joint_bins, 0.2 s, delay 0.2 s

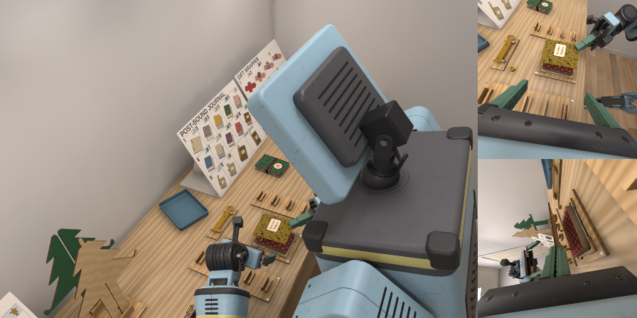R joints -22 25 4 128 95 -34 9, 315 -199 74, 69 69 -21, -10 -19 -98, 2. L joints 52 27 -51 120 -114 74 -23, 367 -15 130, 0 -70 -71, -100 0 1, 110. Torso joints 471. Base. Camera 21 598 1056, 40 -66 -64, -89 -46 -7

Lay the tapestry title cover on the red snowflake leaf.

128 126 127 126 130 127 122 0 128 128 128 128 128 128 128 255 128 128 128 128
